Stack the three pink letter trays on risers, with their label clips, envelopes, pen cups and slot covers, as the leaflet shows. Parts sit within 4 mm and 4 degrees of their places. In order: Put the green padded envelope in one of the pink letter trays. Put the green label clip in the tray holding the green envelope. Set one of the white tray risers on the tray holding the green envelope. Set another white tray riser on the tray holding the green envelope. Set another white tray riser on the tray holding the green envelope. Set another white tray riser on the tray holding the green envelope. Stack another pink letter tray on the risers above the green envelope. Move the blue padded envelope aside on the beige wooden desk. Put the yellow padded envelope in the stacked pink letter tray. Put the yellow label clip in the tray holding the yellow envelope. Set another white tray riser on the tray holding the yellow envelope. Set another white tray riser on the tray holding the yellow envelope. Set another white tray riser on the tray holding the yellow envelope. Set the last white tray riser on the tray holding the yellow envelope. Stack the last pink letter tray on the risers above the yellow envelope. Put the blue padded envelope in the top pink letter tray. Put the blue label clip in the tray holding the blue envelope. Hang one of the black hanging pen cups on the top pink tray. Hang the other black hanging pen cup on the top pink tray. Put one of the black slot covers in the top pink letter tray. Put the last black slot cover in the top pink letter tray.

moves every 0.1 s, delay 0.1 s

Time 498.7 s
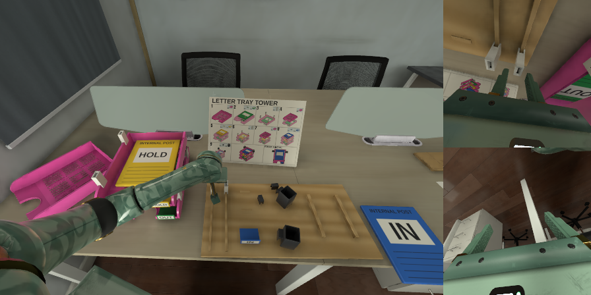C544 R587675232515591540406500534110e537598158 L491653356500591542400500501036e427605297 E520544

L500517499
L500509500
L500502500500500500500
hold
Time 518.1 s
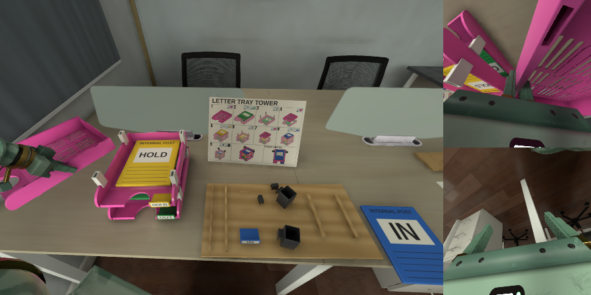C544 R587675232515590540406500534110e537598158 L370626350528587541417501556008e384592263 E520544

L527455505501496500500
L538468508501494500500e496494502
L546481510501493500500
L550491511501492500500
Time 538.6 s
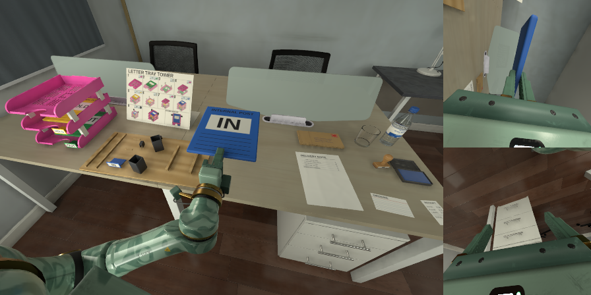C544 R587675232514590540406500534110e536598159 L499595343518500598500400500010e421615272 E520544

B515541514
B517547516
B518553518
B519557519
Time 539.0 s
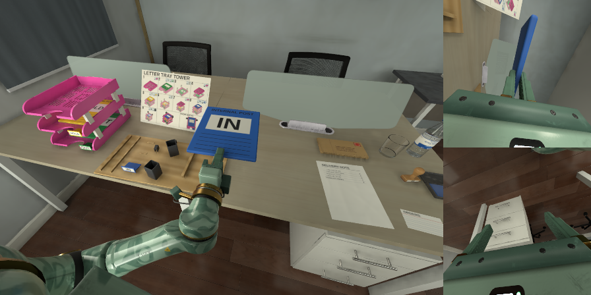C544 R587675232514590540406500534110e534598161 L499595343518500598500400500010e418615274 E520544

B521560521
B522563522
B522565522
B523566522
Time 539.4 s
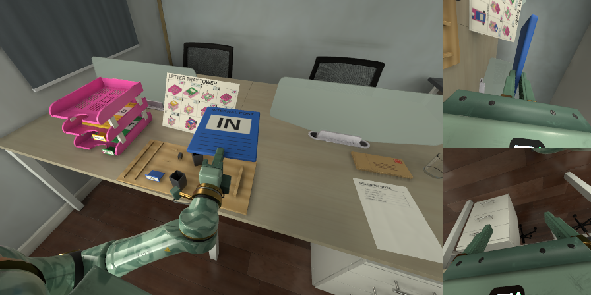C544 R587675232514591540406500534110e536598158 L499595343518500598500400500010e421615272 E520544

B523567522
B522566522
B522565522
B521562521
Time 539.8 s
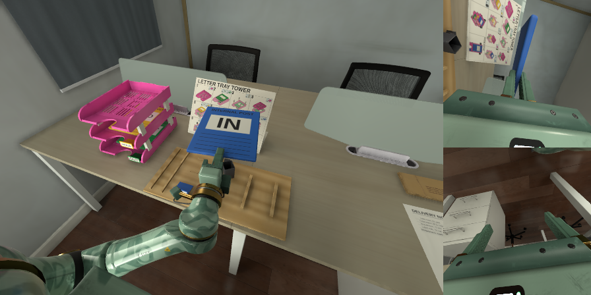C544 R587675232515591540406500534110e537598158 L499595343518501598500400500010e421615271 E520544

B520559520
B520556519
B518551518
B516546516
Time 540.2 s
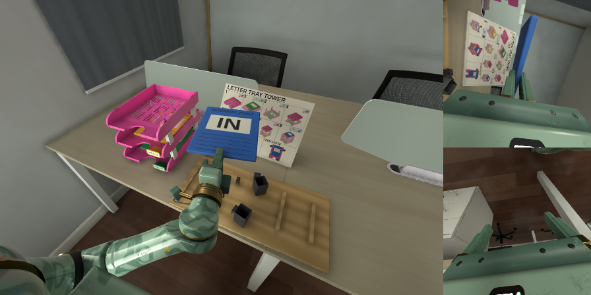C544 R587675232515591540406500534110e537598158 L499595343518500598500400500010e421615272 E520544

B514540513
B512534511
B510527509
B507520507
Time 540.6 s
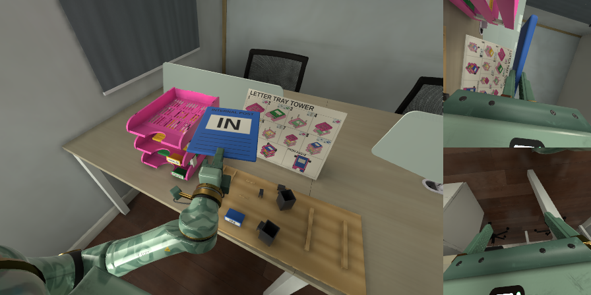C544 R587675232515591540406500534110e536598159 L499595343518500598500400500010e420615272 E520544

B504513505
hold
hold
hold
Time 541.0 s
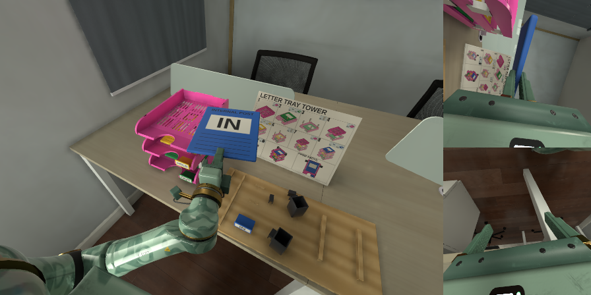C544 R587675232515591540406500534110e537598158 L499595343518500598500400500010e421615272 E520544

hold
hold
L490495512499501500500
L481489524497503501500
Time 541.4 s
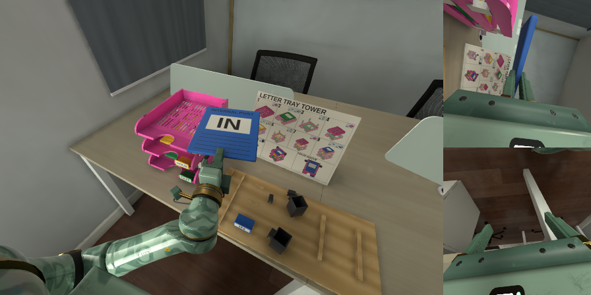C544 R587675232515591540406500534110e537598158 L499595343518500598500400500010e421615272 E520544

L473486533496505502500
L469486537495505502500
L468486539495505502500
L469487539495505502500
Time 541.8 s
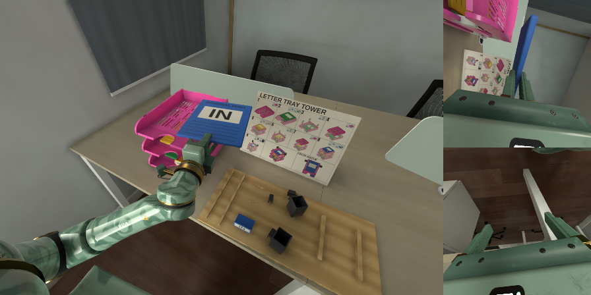C544 R587675232515590540406500534110e537598158 L488590356524508597503400507010e409607280 E520544

L468489539494504502500
L467491539494504502500
L466491540495505502500
L466491540495505502500
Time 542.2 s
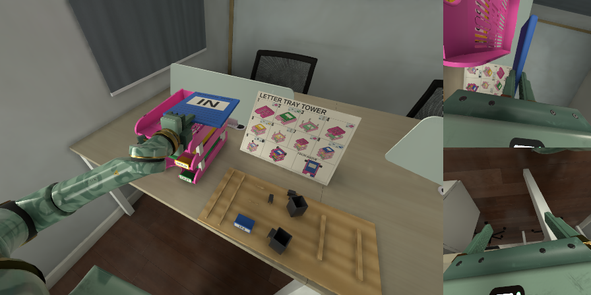C544 R587675232515590540406500534110e537598158 L474586374531517593506402516010e393590289 E520544

L466491540494504502500
L467493538494504502500
L471500532496504502500
L477508525497503502500
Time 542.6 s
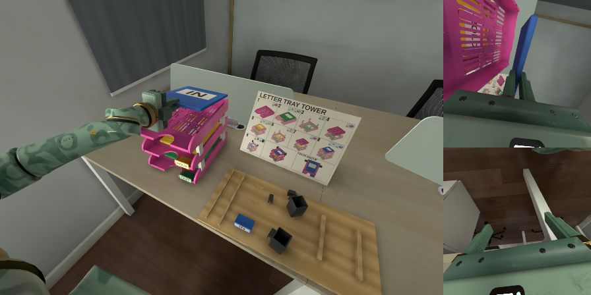C544 R587675232515590540406500534110e537598158 L461582390537525589510403523010e384571294 E520544

L488508514
hold
hold
hold
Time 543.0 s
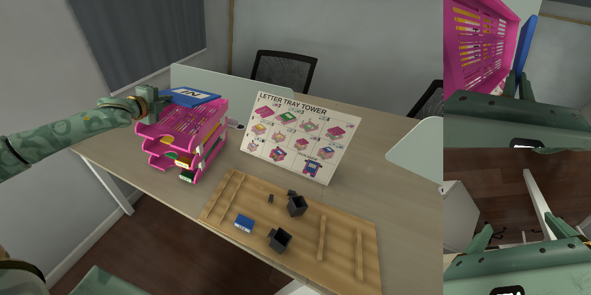C544 R587675232515591540406500534110e537598158 L453585398541530586513405527010e383567295 E520544

hold
L502513501
L503525502499500499500
L503528502
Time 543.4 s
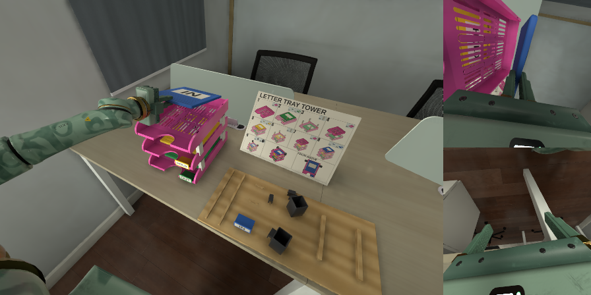C544 R587675232515590540406500534110e537598158 L454587399540530587513405527010e384568296 E520544

L502524501
L501522500
L500518500
L500510500
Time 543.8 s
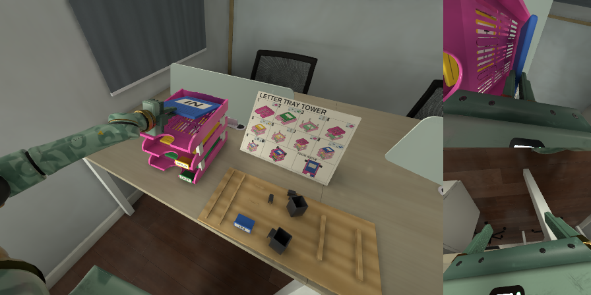C544 R587675232515591540406500534110e537598158 L455598399541531586512405528010e386575295 E520544

hold
hold
hold
hold
L499500503
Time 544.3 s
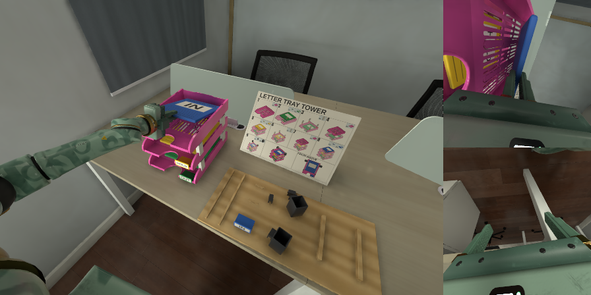C544 R587675232515591540406500534110e537598158 L455601399541530586512405527010e387577294 E520544

L498499505
L499499504
hold
hold
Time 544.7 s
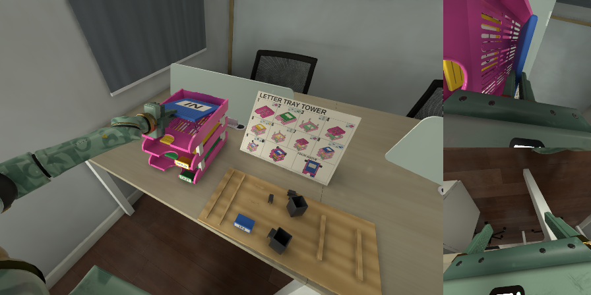C544 R587675232515591540406500534110e537598158 L454601401541530586512405528010e388576295 E520544

L500500500500500500520
hold
hold
hold
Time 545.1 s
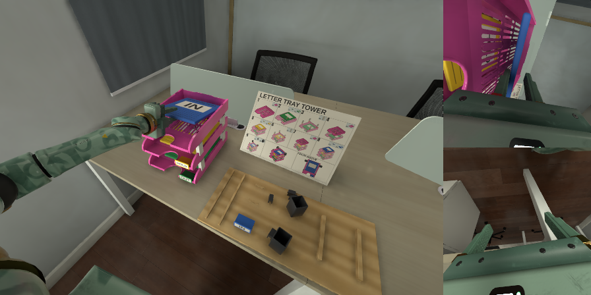C544 R587675232515591540406500534110e537598158 L454601401541530586512405528030e388577295 E520544

L500500499499499501500
L499505499495499503500
L498511499490498505500
L498518498487498506500
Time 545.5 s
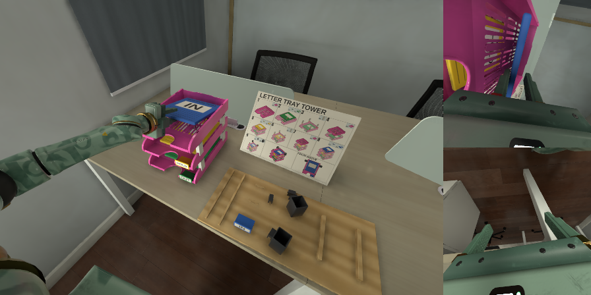C544 R587675232515590540406500534110e537598158 L454603401539536585514407533030e388575296 E520544

L497523497485499507500
L496520495487500506500
L496513493491500504500
L495507489495500503500
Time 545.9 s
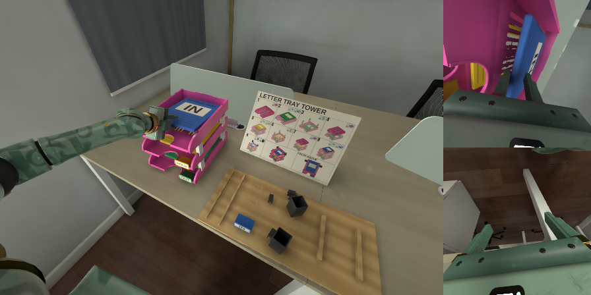C544 R587675232515591540406500534110e537598158 L453611399534555576522416550030e389571300 E520544

L495499485
L494487483
L495476482499500500500
L503474476496500501500
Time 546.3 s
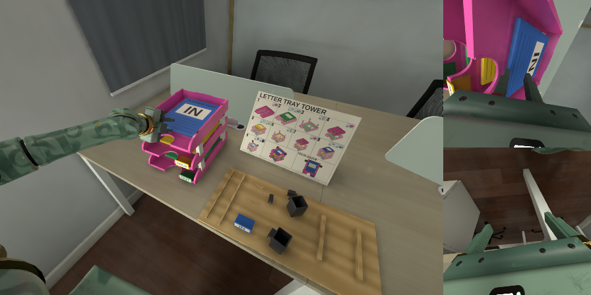C544 R587675232515590540406500534110e537598158 L451608393533558575524418553030e385567298 E520544

L515476471493501503500
L526481466490501505500
L533486464488500506500
L536489463487500506500
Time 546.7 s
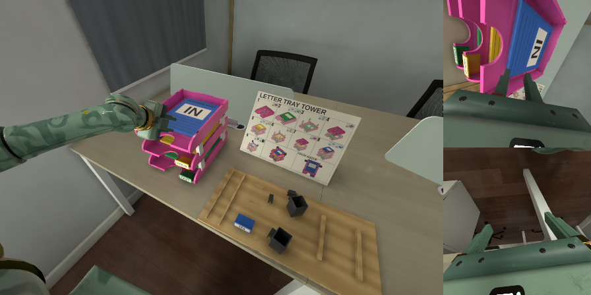C544 R587675232515590540406500534110e537598158 L458599379530568567528426561030e382561297 E520544

L536491463487501506500
L535501463487501506500
L535512463487501506500
L533523466488501505500e529510520
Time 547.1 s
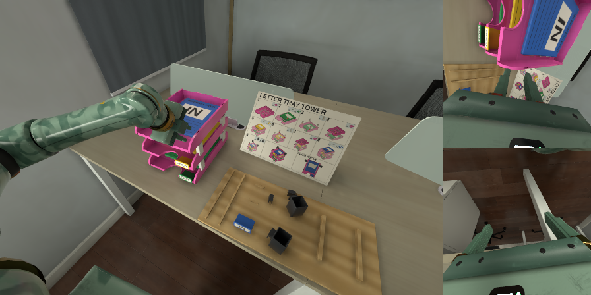C544 R587675232515591540406500534110e537598158 L474597363524581553535442574030e392564306 E520544

L531530468489501505500
L529533469489500505500
L528534469489500505500
L528534469489501505500
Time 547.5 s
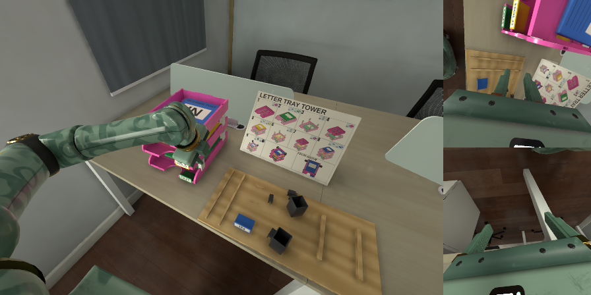C544 R587675232515591540406500534110e537598158 L486609351518590540539456581030e404570314 E520544

L528534469490501505500
L528533469490500505500
L528532469490500504500
L528532470490501504500
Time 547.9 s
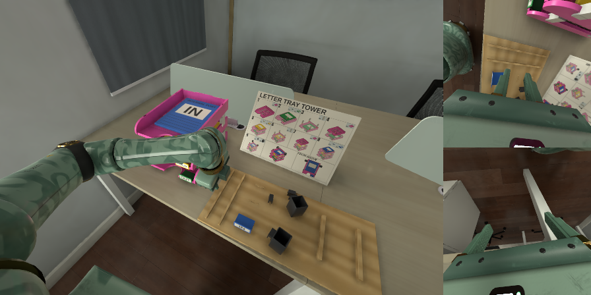C544 R587675232515591540406500534110e537598158 L500626335510597524543474587030e419578317 E520544

L528532470489501505500
L527532469489501505500
L527532469490501504500
L524527474492500503500
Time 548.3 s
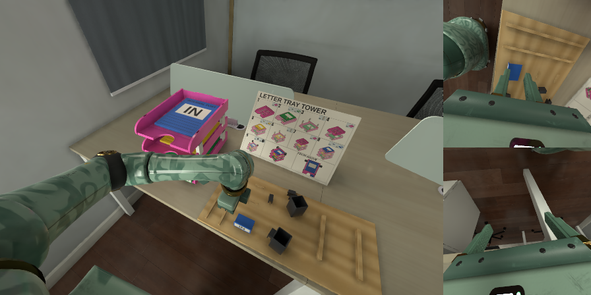C544 R587675232515591540406500534110e537598158 L512640322503600507545492589030e435585317 E520544

L518521480494500503500
L510511489
L503503496499500500500
hold
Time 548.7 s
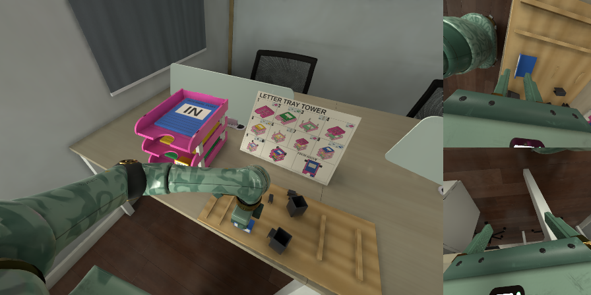C544 R587675232515591540406500534110e536598158 L519648315500600500546500589030e445590314 E520544

hold
hold
L501513501500501500500
L501526501
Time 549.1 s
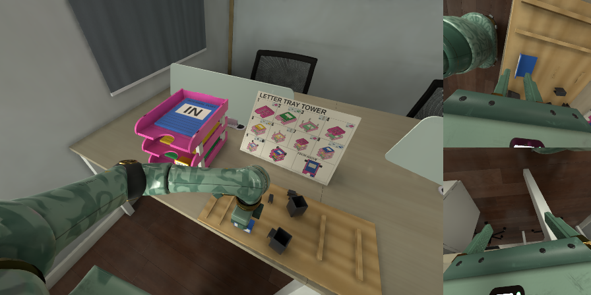C544 R587675232515590540406500534110e537598158 L519648315500600500546500589030e445590314 E520544

L500528500500501500500
L500521500
L500511500
hold
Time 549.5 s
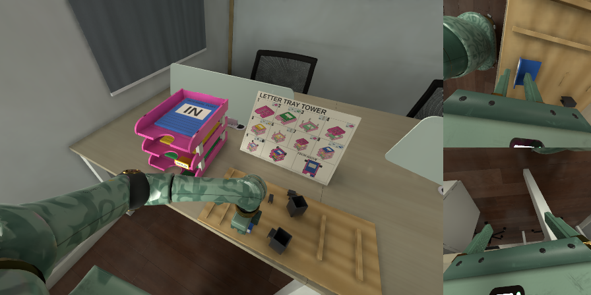C544 R587675232515591540406500534110e537598158 L519659315499600500547501588030e446595310 E520544

L500500500
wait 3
L500500500500500500470
hold
hold
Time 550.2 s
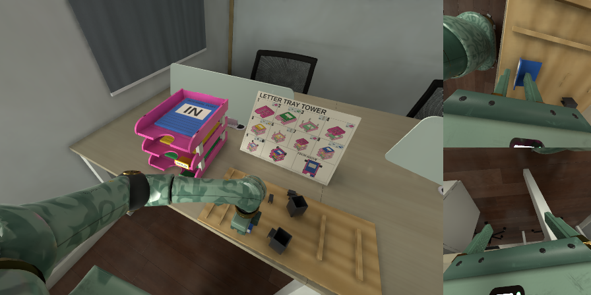C544 R587675232515591540406500534110e537598158 L519659315500600500547500588018e446595310 E520544

L500499499
L499491500
L498477502
L492466508
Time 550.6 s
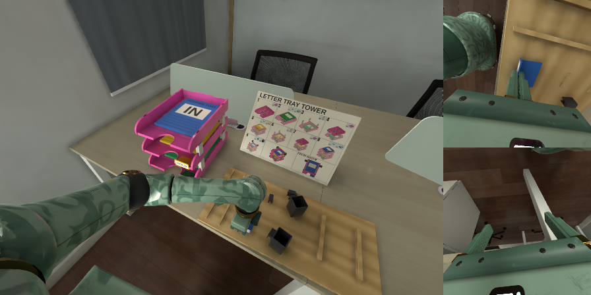C544 R587675232515591540406500534110e537598158 L519659315500600500547500588001e446594310 E520544

L482460516500499500500e481482514
L475459521
L473459523
L472459524499499500500
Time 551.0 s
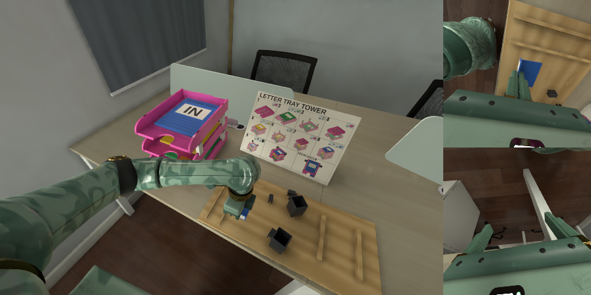C544 R587675232515590540406500534110e537598158 L514644320500600500546500589001e438587316 E520544

L472460524
L472459525500499501500
L472460525500499501500
L472459525500499500500
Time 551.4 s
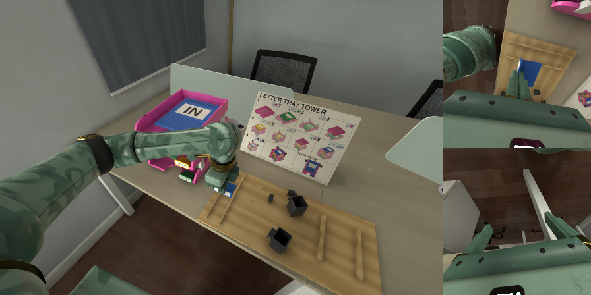C544 R587675232515590540406500534110e537598158 L502626330501600500545500589001e427574321 E520544

L472459525500498500500
L473460524
L473460524
L471465526500499500500e484480498
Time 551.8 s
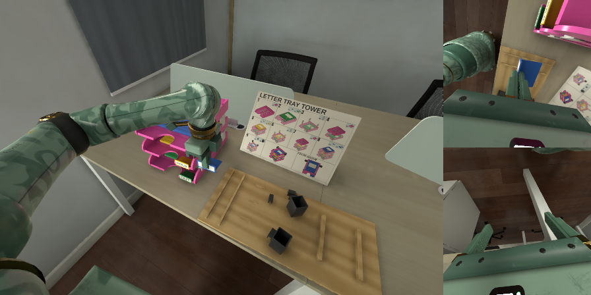C544 R587675232515590540406500534110e537598158 L488606342501600500544500590001e417562323 E520544

L467472530e484486496
L463482532500498501500e485491495
L461492534
L465503532500499500500
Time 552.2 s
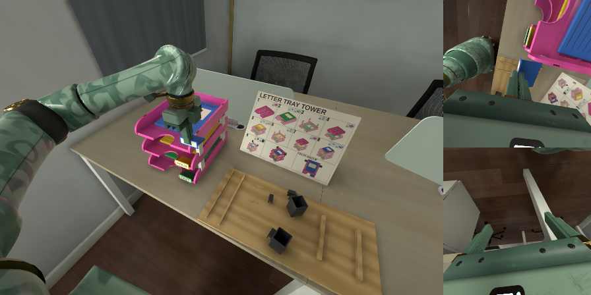C544 R587675232515590540406500534110e537598158 L473594355500600500542500591001e410555321 E520544

L472513525501499500500
L482514516
L493507507
L499501501
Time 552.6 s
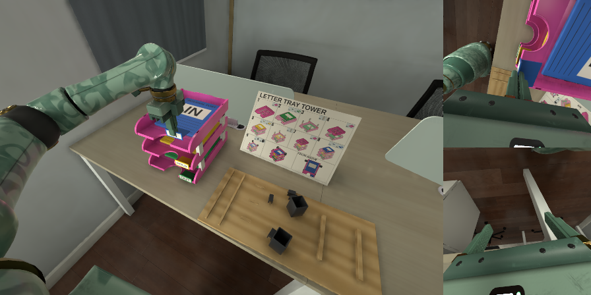C544 R587675232515591540406500534110e537598158 L461598366501600500541500591001e406557319 E520544

hold
hold
hold
L502510498501501501500
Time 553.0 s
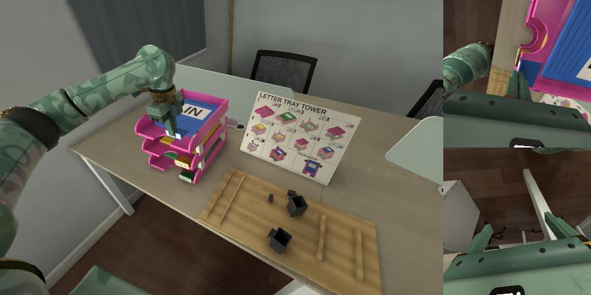C544 R587675232515591540406500534110e537598158 L461598366500600500541500591001e406557319 E520544

L504521496501503501500
L503527498
L501527500
L500522501
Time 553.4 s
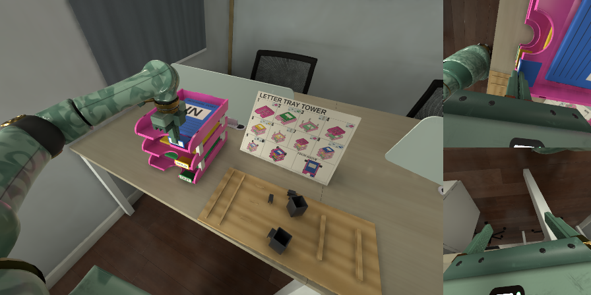C544 R587675232515591540406500534110e537598158 L462607366499600501543500590001e407562318 E520544

L501515502
L501507502
hold
L500501500
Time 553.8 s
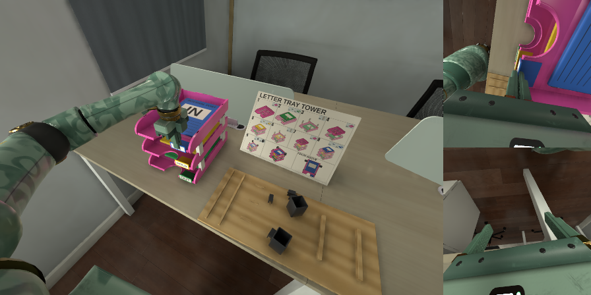C544 R587675232515590540406500534110e537598158 L462613366500600501543500590001e407565318 E520544

hold
hold
L500501500500500501534
hold
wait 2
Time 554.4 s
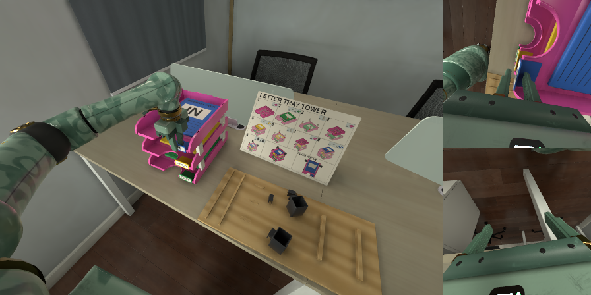C544 R587675232515591540406500534110e537598158 L462613366499600501543500590036e408565318 E520544

L501490499
L503476497500502499500
L509468492500506500500
L518467485499512500500
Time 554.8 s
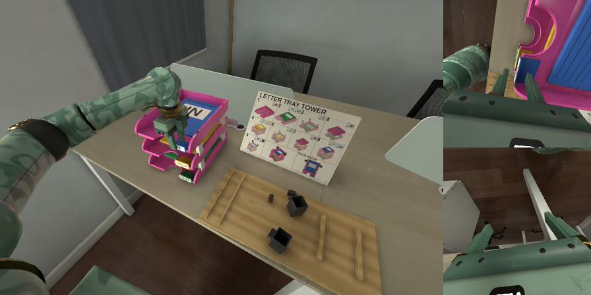C544 R587675232515591540406500534110e537598158 L463610366499600501544500590035e407563318 E520544

L525479481499516500500
L528495479499518500500
L529508479498519500500
L529515478498519500500e518516503
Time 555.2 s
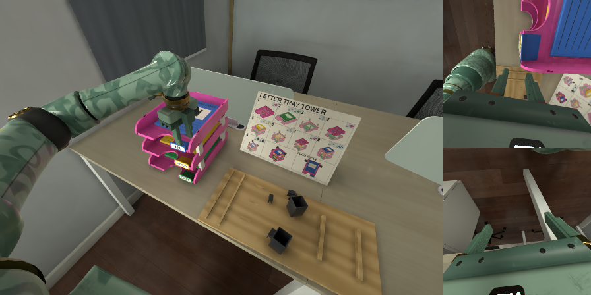C544 R587675232515591540406500534110e537598158 L471599360499600501560500580035e411559321 E520544

L529517478499519500500
L528518479499519500500
L528518478499519500500
L528518479499518499500
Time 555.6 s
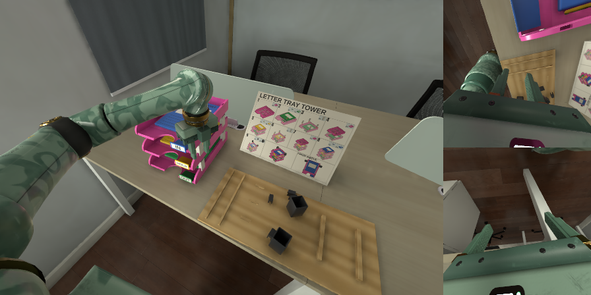C544 R587675232515590540406500534110e537598158 L485607349499600499583502556035e419566322 E520544

L528518479499518499500
L528517479499519500500
L529517478499519500500
L528517479499519500500e525520495
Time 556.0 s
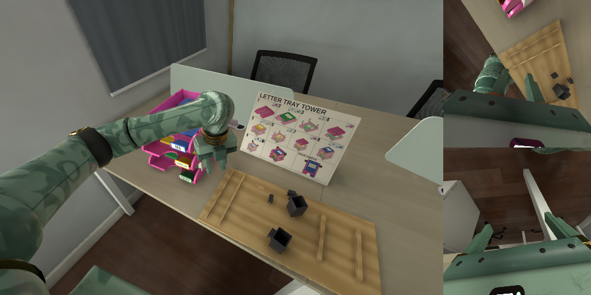C544 R587675232515591540406500534110e537598158 L498615340499600497595502530035e429573322 E520544

L528518479499519500500
L528518479499518499500
L528518479499518499500
L528518479499519500500
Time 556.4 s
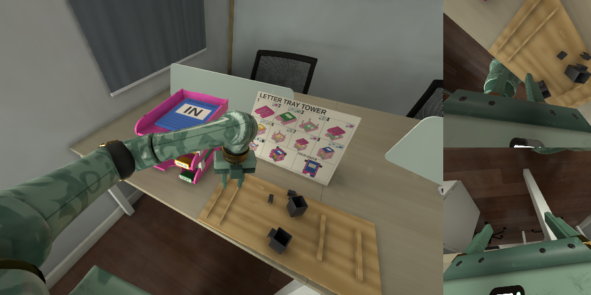C544 R587675232515591540406500534110e537598158 L510623331498600496600502502035e440581320 E520544

L528518479499519500500
L529517479500518499500e528518486
L528517479500518499500e528518483
L528517479499519499500
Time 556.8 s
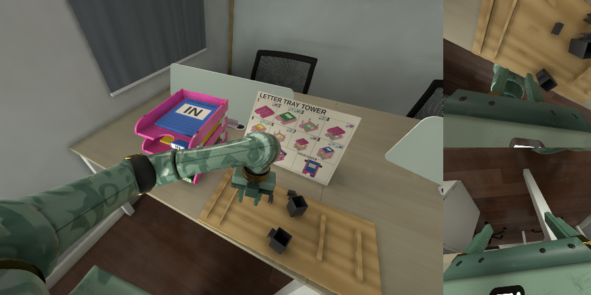C544 R587675232515591540406500534110e537598158 L521630322497600495597502477035e453588315 E520544

L528518479499519499500
L528518479499518500500
L526517481500517500500
L522515483500515499500
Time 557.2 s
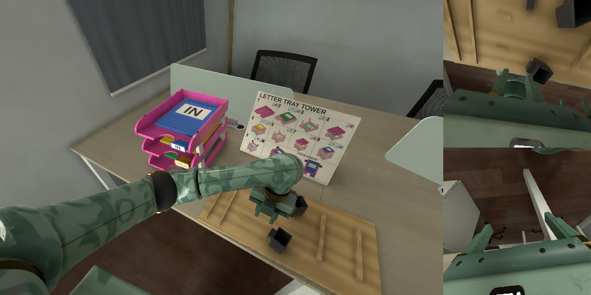C544 R587675232515591540406500534110e537598158 L535638312495600495585501448035e465593307 E520544

L515510489500510499500
L507504495
hold
hold
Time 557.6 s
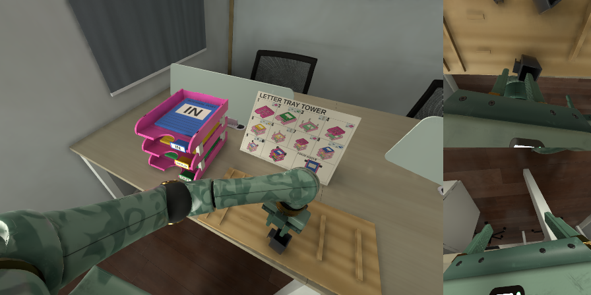C544 R587675232515591540406500534110e537598158 L542643307495600495576501435035e472595303 E520544

hold
hold
L497509499500501499500
L496518498499502499500
L497523499
